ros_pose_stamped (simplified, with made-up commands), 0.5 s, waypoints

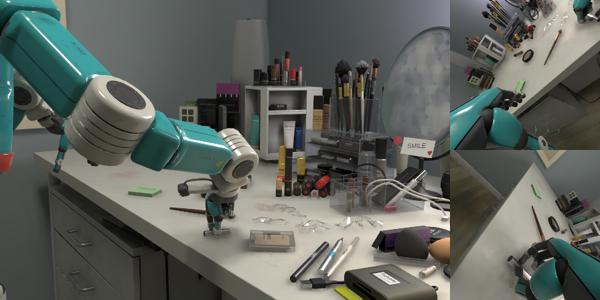R 302 -279 745, -1 0 -100, 60 80 0, 1, tips 12 21 72, 13 35 73, 4 29 43, -7 27 39, -14 27 35. L 206 -31 839, 0 0 -100, -100 0 0, 63, tips 10 8 81, 14 -69 82, 3 -70 83, -8 -70 80, -19 -69 68. Camera -259 -785 1008, 75 64 -16, 65 -76 0
right_pose: {position: {x: 0.3020, y: -0.2785, z: 0.7446}, orientation: {x: -0.317, y: -0.948, z: 0.000, w: 0.004}}
right_gripper: {position: 0.0014}
right_thumb: {thumb_x: 0.0116, thumb_y: 0.0208, thumb_z: 0.0724}
right_index: {index_x: 0.0132, index_y: 0.0351, index_z: 0.0735}
right_middle: {middle_x: 0.0041, middle_y: 0.0290, middle_z: 0.0435}
right_ring: {ring_x: -0.0066, ring_y: 0.0272, ring_z: 0.0390}
right_little: {little_x: -0.0141, little_y: 0.0270, little_z: 0.0349}
left_pose: {position: {x: 0.2059, y: -0.0310, z: 0.8392}, orientation: {x: -0.708, y: 0.707, z: 0.001, w: 0.000}}
left_gripper: {position: 0.0634}
left_thumb: {thumb_x: 0.0100, thumb_y: 0.0076, thumb_z: 0.0813}
left_index: {index_x: 0.0139, index_y: -0.0694, index_z: 0.0821}
left_middle: {middle_x: 0.0026, middle_y: -0.0697, middle_z: 0.0827}
left_ring: {ring_x: -0.0083, ring_y: -0.0702, ring_z: 0.0802}
left_little: {little_x: -0.0186, little_y: -0.0687, little_z: 0.0676}

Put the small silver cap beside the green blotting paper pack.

right_pose: {position: {x: 0.3015, y: -0.2786, z: 0.7574}, orientation: {x: -0.317, y: -0.948, z: 0.000, w: 0.004}}
right_gripper: {position: 0.0000}
right_thumb: {thumb_x: 0.0122, thumb_y: 0.0268, thumb_z: 0.0696}
right_index: {index_x: 0.0133, index_y: 0.0294, index_z: 0.0698}
right_middle: {middle_x: 0.0041, middle_y: 0.0290, middle_z: 0.0434}
right_ring: {ring_x: -0.0067, ring_y: 0.0274, ring_z: 0.0390}
right_little: {little_x: -0.0138, little_y: 0.0270, little_z: 0.0348}
left_pose: {position: {x: 0.2059, y: -0.0309, z: 0.8392}, orientation: {x: -0.707, y: 0.707, z: 0.001, w: 0.000}}
